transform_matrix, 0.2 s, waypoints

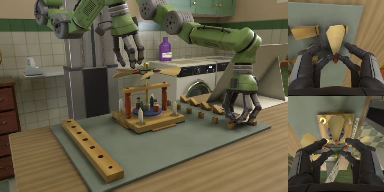R 442 -57 226, 0 26 -97, -100 0 0, 47, tips 18 -31 146, 18 32 147, -18 15 146, -18 -14 147. L 671 213 35, 11 -15 -98, 99 0 12, 41, tips 18 28 146, 18 -28 147, -18 -9 145, -18 9 145. Base. Camera 1112 -437 309, -82 52 -25, 54 84 -1
right matrix: 0.002 -1.000 -0.003 0.442 -0.965 -0.002 0.261 -0.057 -0.261 0.002 -0.965 0.226; gripper: 0.047; thumb: 0.018 -0.031 0.146; index: 0.018 0.032 0.147; middle: -0.018 0.015 0.146; ring: -0.018 -0.014 0.147
left matrix: 0.018 0.993 0.115 0.671 0.989 -0.001 -0.146 0.213 -0.145 0.116 -0.983 0.035; gripper: 0.041; thumb: 0.018 0.028 0.146; index: 0.018 -0.028 0.147; middle: -0.018 -0.009 0.145; ring: -0.018 0.009 0.145
base: 0.000 0.000 0.000

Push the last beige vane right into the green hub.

right matrix: 0.002 -1.000 -0.003 0.442 -0.965 -0.002 0.262 -0.057 -0.262 0.002 -0.965 0.221; thumb: 0.018 -0.032 0.146; index: 0.018 0.031 0.147
left matrix: 0.018 0.993 0.115 0.671 0.989 -0.001 -0.146 0.213 -0.145 0.116 -0.983 0.041; gripper: 0.040; thumb: 0.018 0.029 0.146; index: 0.018 -0.029 0.147; middle: -0.018 0.005 0.138; ring: -0.018 -0.005 0.138
